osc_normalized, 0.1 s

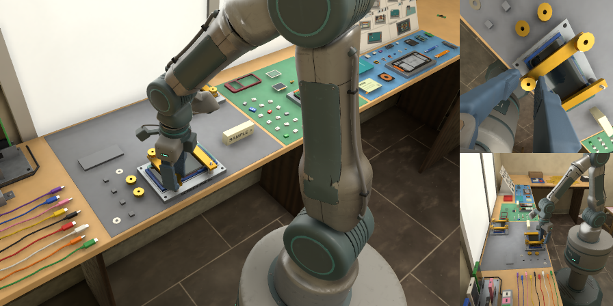R 407 -80 59, 2 -6 -100, 21 -98 6, 31. Base. Camera 21 474 760, 30 -67 -68, -88 -47 6

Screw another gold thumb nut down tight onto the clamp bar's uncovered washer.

[0.013, 0.000, 0.001, -0.007, 0.009, 0.208, 0.16, 0.000, 0.000, 0.000]
